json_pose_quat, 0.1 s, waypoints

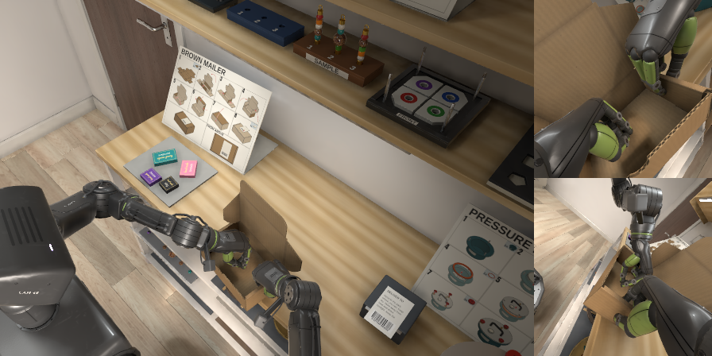R 435 -114 844, 9 15 -98, 13 98 16, 0, tips 16 36 124, 18 54 123, 6 45 63, -10 43 57, -22 42 51. L 455 -3 815, 4 -14 -99, -93 36 -9, 0, tips 15 -40 120, 24 -48 125, 4 -46 122, -10 -42 61, -21 -40 55. Base. Camera 73 -474 1876, 47 46 -75, 69 -72 0
{"right": {"position": [0.435, -0.114, 0.844], "rotation": [0.041, 0.068, 0.994, 0.078], "gripper": 0.000, "thumb": [0.016, 0.036, 0.124], "index": [0.018, 0.054, 0.123], "middle": [0.006, 0.045, 0.063], "ring": [-0.010, 0.043, 0.057], "little": [-0.022, 0.042, 0.051]}, "left": {"position": [0.455, -0.003, 0.815], "rotation": [0.020, 0.561, -0.825, 0.069], "gripper": 0.000, "thumb": [0.015, -0.040, 0.120], "index": [0.024, -0.048, 0.125], "middle": [0.004, -0.046, 0.122], "ring": [-0.010, -0.042, 0.061], "little": [-0.021, -0.040, 0.055]}, "base": [0.000, 0.000, 0.000]}

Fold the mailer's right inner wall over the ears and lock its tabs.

{"right": {"position": [0.436, -0.112, 0.850], "rotation": [0.034, 0.064, 0.996, 0.046], "gripper": 0.002, "thumb": [0.015, 0.032, 0.123], "index": [0.017, 0.059, 0.124], "middle": [0.006, 0.045, 0.062], "ring": [-0.010, 0.043, 0.056]}, "left": {"position": [0.453, 0.001, 0.800], "rotation": [0.023, 0.563, -0.824, 0.055], "thumb": [0.014, -0.039, 0.120], "index": [0.025, -0.051, 0.126], "middle": [0.003, -0.053, 0.127]}, "base": [-0.001, 0.000, 0.000]}
